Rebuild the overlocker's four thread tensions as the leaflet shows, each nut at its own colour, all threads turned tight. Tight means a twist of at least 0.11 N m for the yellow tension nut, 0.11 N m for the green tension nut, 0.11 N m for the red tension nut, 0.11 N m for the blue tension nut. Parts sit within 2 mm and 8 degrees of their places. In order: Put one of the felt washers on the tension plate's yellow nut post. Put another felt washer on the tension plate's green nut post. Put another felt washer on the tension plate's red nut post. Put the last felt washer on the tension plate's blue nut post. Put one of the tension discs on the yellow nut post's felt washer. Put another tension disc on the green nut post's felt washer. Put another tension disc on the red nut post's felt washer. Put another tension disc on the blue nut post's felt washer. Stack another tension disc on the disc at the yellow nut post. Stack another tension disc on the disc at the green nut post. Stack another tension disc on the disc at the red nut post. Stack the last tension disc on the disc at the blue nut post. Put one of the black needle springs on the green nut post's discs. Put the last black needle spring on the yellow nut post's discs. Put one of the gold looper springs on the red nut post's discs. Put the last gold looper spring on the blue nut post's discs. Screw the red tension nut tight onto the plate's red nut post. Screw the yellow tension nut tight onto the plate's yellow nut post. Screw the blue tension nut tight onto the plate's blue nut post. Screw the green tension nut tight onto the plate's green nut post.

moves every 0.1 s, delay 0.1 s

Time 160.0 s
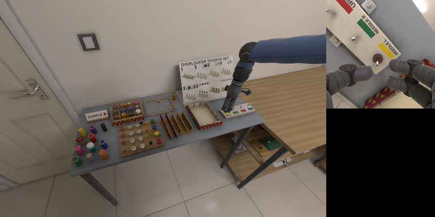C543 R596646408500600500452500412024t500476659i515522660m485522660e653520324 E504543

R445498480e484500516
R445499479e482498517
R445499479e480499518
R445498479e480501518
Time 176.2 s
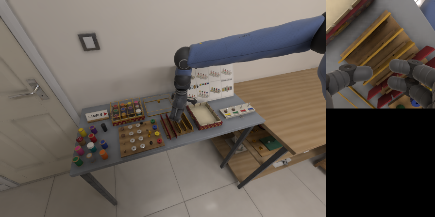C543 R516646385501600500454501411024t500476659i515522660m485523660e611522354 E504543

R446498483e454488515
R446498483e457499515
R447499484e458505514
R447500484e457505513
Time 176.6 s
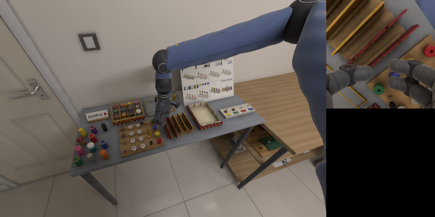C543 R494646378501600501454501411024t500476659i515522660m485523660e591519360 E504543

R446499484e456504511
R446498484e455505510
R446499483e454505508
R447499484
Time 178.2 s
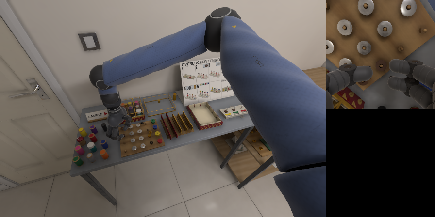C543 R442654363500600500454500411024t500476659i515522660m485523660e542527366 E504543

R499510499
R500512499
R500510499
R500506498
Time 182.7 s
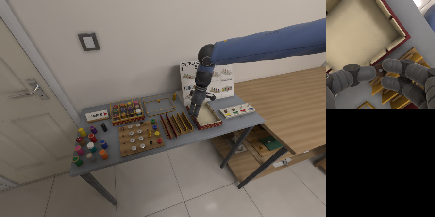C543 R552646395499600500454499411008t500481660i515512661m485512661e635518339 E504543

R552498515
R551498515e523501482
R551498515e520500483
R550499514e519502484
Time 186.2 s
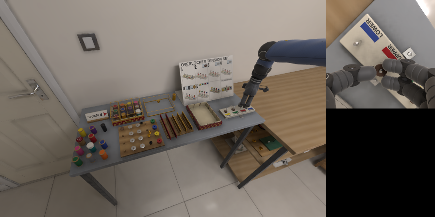C543 R630652419500600500454500411008t500481660i515512661m485512661e659527320 E504543

R499504499
R498504499
R499504499
R499504499
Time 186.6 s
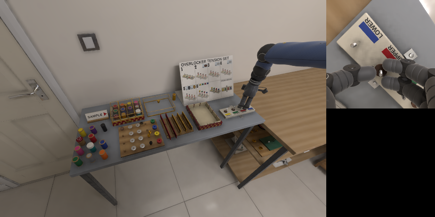C543 R630654419500600500454500411008t500482660i515512661m485512661e659529320 E504543

R499504499
R499504499
R499504499
R499504499
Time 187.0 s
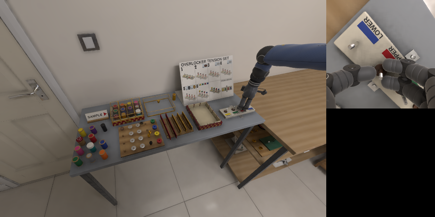C543 R630657419500600500454500411008t500482660i515512661m485512661e659530320 E504543

R499504499
R499503499
hold
hold
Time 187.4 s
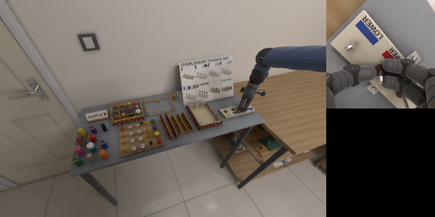C543 R630658419500600500454500411008t500482659i515512661m485512661e659531321 E504543

Ri500498498m500497498
Rt500501499i500501499m500500499
Rt500498499i500506499m500506499
Rt500495500i500509500m500509500
Rt500495500i500509500m500509500
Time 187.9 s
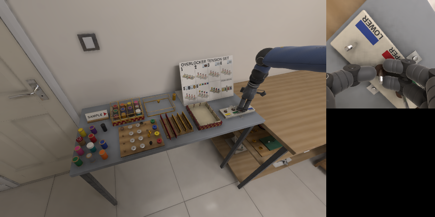C543 R630658419500600500454500411012t500481659i515515660m485515660e659531321 E504543

hold
hold
hold
hold
hold
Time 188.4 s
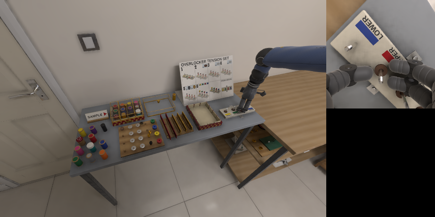C543 R630658419500600500454500411023t500477659i515522660m485522660e659531321 E504543

R499496499
R499490499
R498483499500499500500
R494474498500495500500
R487469496500491500500e496483500
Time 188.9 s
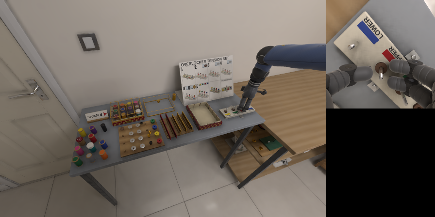C543 R630654418500600500455500411023t500477659i515522660m485522660e659528320 E504543

R470475492500487499500
R454487489500484499500
R445496487500482500500
R444498488499482500500e486495513
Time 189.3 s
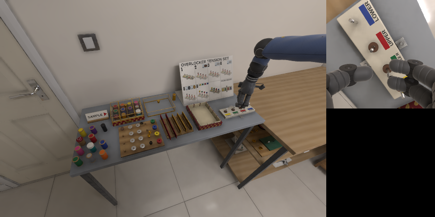C543 R616646415501600501474501403023t500477659i515522660m485522660e657523321 E504543

R445499487499482500500e484494515
R444499487500482500500e483495516
R444498486500482501500e483497516
R443498486500482501500e481497517
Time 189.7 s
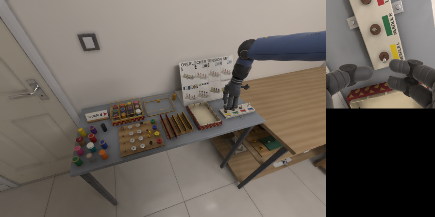C543 R594646410501600501500501400023t500477659i515522660m485522660e650519327 E504543

R445498487500482501500e479497518
R445498487500482500500
R445498487500482500500
R444498487499482501500
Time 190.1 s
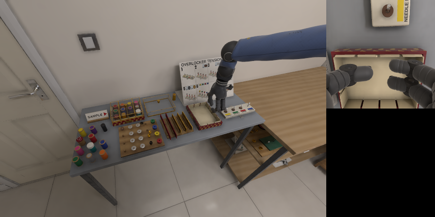C543 R571646405501600501526501404023t500477659i515522660m485522660e640517335 E504543

R444499487499482501500e471497521
R444499487500482501500e469495520
R444498486500482500500
R444498486500482500500
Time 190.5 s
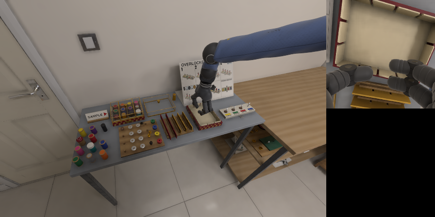C543 R548646400500600500551500414023t500477659i515522660m485522660e626514344 E504543

R445498487500482501500
R445500487500482501500e463498519
R445499487500482500500
R444498487500482500500
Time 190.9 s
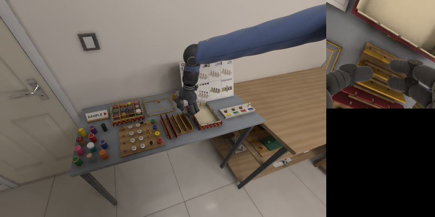C543 R525646394500600500572500430023t500477659i515522660m485522660e610512352 E504543

R445499487500482501500
R446499487500482501500
R445499487500482500500e455498514
R444498487500482500500e452497512
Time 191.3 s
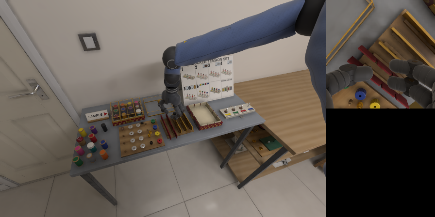C543 R503646389500600500588500452023t500477659i515522660m485522660e592512358 E504543

R444498487500482500500e454497510
R444499486500482501500e454500509
R445499486500482501500
R446499486500482501500
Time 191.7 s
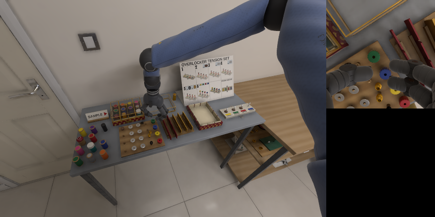C543 R480646384500600500597500476023t500477659i515522660m485522660e571510362 E504543

R445498487501482500500
R444499487501482500500
R444501486500482500500
R447503487500482501500e451502498
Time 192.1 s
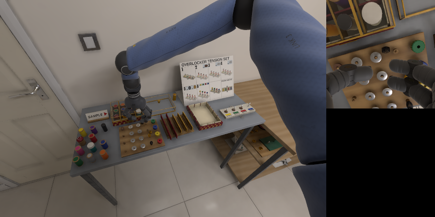C543 R457646379501600500600499503023t500477659i515522660m485522660e550510362 E504543

R453507489500482501500
R462512491501483501500
R475516493501485501500
R488514497500489501500
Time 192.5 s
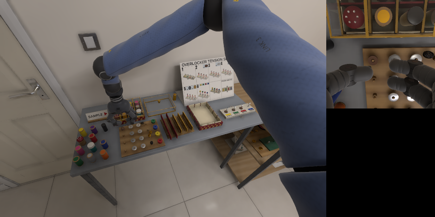C543 R439650375500600500596500528023t500477659i515522660m485522660e533512361 E504543

R497508499500494500500
hold
hold
hold
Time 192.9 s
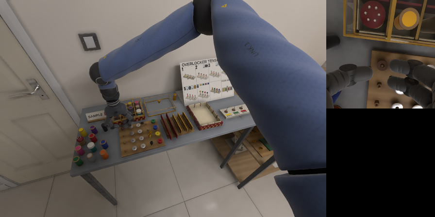C543 R438654374500600500594500535023t500477659i515522660m485522660e532513361 E504543

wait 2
R500499499
R501500499
hold
R500499499
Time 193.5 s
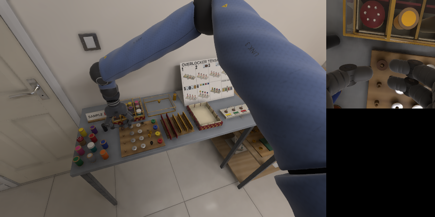C543 R438654374500600500594500535023t500477659i515522660m485522660e532513361 E504543

hold
hold
R500504500
R500510500
R500513500
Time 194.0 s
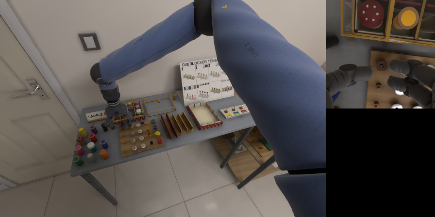C543 R438656375500600500594500535023t500477659i515522660m485522660e532515362 E504543

R500511499
R500506499
hold
hold
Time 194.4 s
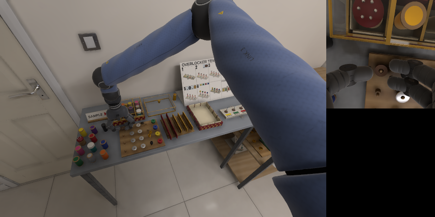C543 R438659375500600500594500535023t500477659i515522660m485522660e531517362 E504543

hold
Rt500506500i500495500m500495500
hold
Ri500495500m500495500
Rt500504500i500495500m500495500
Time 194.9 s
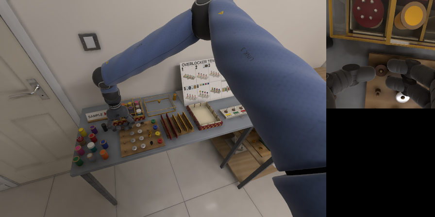C543 R438659375500600500594500535014t500482659i515518660m485518660e531517362 E504543

Ri500495500m500495500
Rt500498500i500495500m500495500
Ri500495500m500495500
Ri500501500m500494500
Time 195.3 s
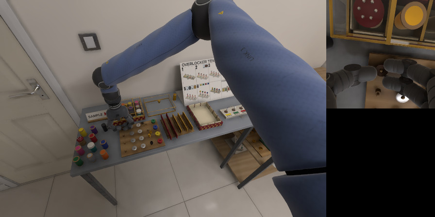C543 R438659375500600500594500535009t500481659i515513660m485512660e531517362 E504543

Ri500502500m500494500
Rt500503499i500499499m500499499
Rt500505498i500495498m500499498
Rt500505498
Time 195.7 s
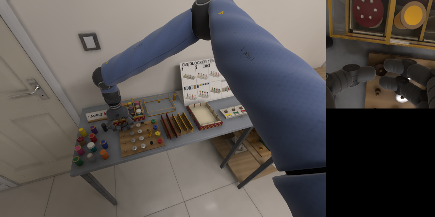C543 R438659375500600500594500535007t500482659i515514660m485509660e531517362 E504543

hold
Rt500503498i500496498m500501500
R500495499
R500488499
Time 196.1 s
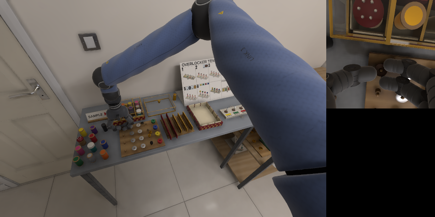C543 R438659375500600500594500535007t500482659i515514661m485509659e531517362 E504543

R503479500500502500500t500503499i500495498
R510471502500506500500
R523471505500511500500
R539478508500515500500
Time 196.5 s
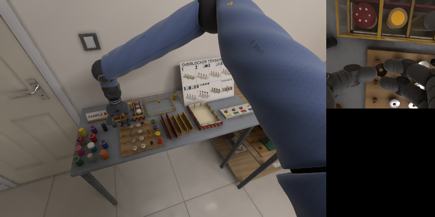C543 R443649376500600501596500527007t500482659i515514661m485509659e538510361 E504543

R550488511499516500500
R554495512499517500500m500501501e551498502
R554499512500517500500
R553499511500517499500
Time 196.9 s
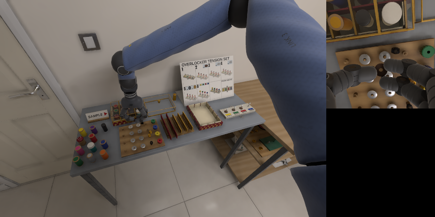C543 R464646381499600500600501503007t500483659i515514661m485509659e560509362 E504543

R553499511500517499500
R553499511500517499500
R554499512500517500500e548503493
R553499512499517500500e546501491
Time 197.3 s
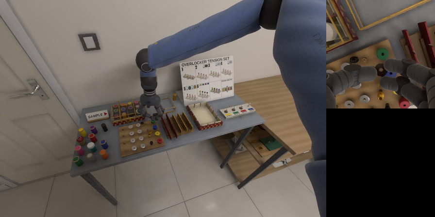C543 R487646386499600501598501478007t500483659i515514661m485509659e581509360 E504543

R553499512499517499500e544504491
R553499512500517499500e544506490
R552499511500517499500e544505488
R553499512500517499500e543504486
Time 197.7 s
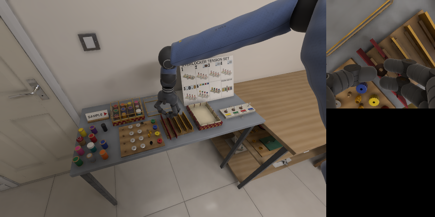C543 R509646391499600500589501455007t500483659i515514661m485509659e600510355 E504543

R553499512500517499500e542505485
R554499512500517499500e541505484
R553498512500517499500e539505483
R553498512500517499500e537507483
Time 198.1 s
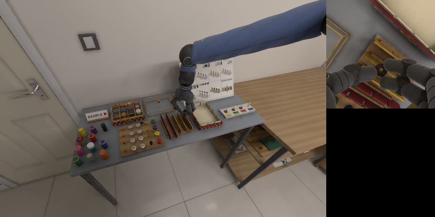C543 R532646397500600500575500434007t500483659i515514661m485509659e617512348 E504543

R553499512500517500500e535506482
R553499512500517500500
R554498512500517499500
R554498511500517499500
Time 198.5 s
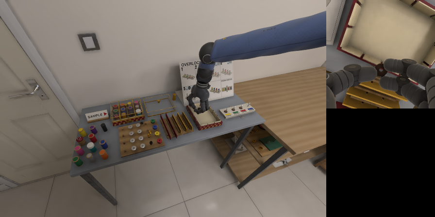C543 R555646402499600500556500417007t500483659i515514661m485509659e632514340 E504543

R552499511501517499500e527506482
R553499512501517499500e526506482
R553498512500517499500t500503498i500494497e524507483
R554499512500517499500e522508484
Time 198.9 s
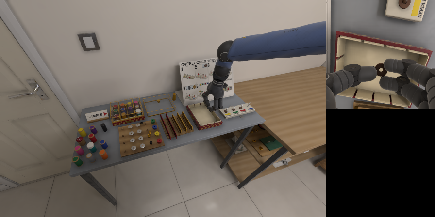C543 R577646407500600500534500406007t500483659i515514661m485509659e643516332 E504543

R554499511500517499500e520508485
R553498512500517499500e518508486
R552498512500517499500e516510488
R553499512500517499500e514509489
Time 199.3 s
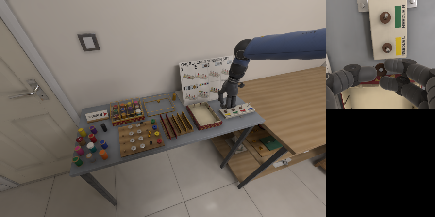C543 R600646413500600500510500401007t500483659i515514661m485509659e651519326 E504543

R554498511501518499500e513507489
R553498511501517499500
R553498511500517499500
R553498512500517500500
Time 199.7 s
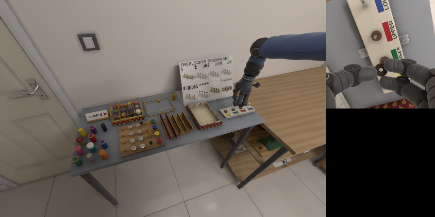C543 R623646418500600500485500401007t500483659i515514661m485509659e657522321 E504543

R549498512501517499500
R545500509501517499500e503509500
R534501507500515499500e500508502
R523503505500513499500e498509505
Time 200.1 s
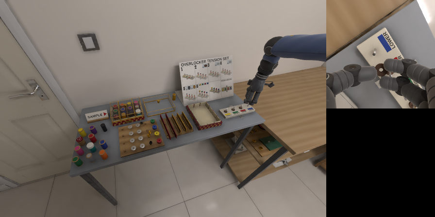C543 R642647422500600500462500408007t500483659i515514661m485509659e658525319 E504543

R512503502500509499500
R504500501
hold
hold
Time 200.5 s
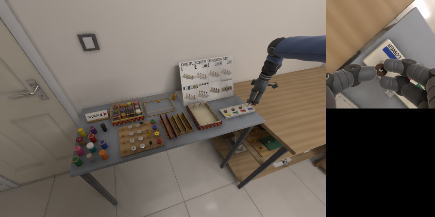C543 R645648423500600500454500411007t500483659i515514661m485509659e658526320 E504543

hold
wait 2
R498498498
hold
hold
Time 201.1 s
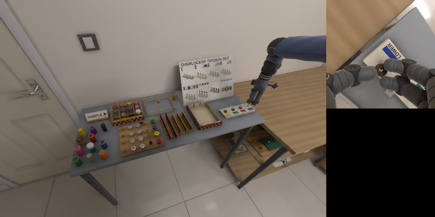C543 R645648423500600500454500411007t500483659i515514661m485509659e659526320 E504543

hold
R498499499
R498501500
R498502500
R498503499
R499504498
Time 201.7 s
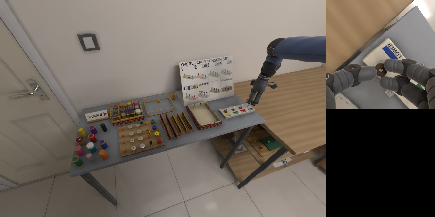C543 R644649423500600500454500411007t500483659i515514661m485509659e658527320 E504543

R499504498
R499504499
R499504499
R499504499
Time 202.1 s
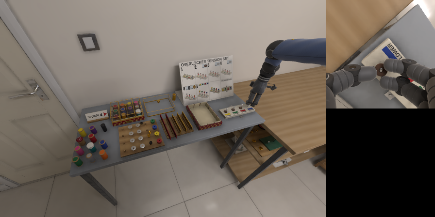C543 R644651423500600500454500411007t500483659i515514661m485509659e658528321 E504543

R499504499
R499504499
R499504499
R499504499
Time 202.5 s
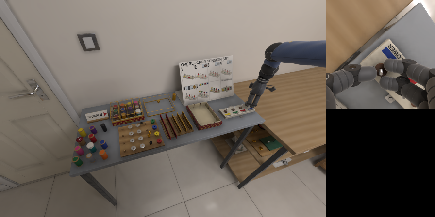C543 R644654423500600500454500411007t500483659i515514661m485509659e658530321 E504543

R499504499
R499504499
R499504499
R499504499
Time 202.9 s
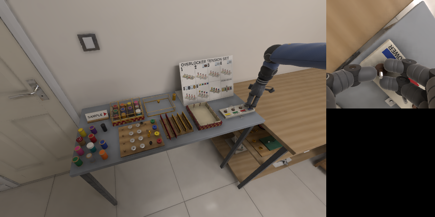C543 R644656423500600500454500411007t500483659i515514661m485509659e658531321 E504543

R499504499
R499502499
R499500499
hold
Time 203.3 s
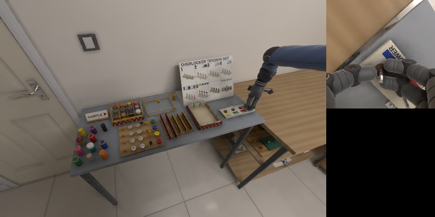C543 R644658423500600500454500411007t500483659i515514661m485509659e658532322 E504543

hold
Rt500501499i500497498
Rt500501500i500499500m500501500
Rt500498500i500502500m500502500
Rt500497500i500503500m500503500
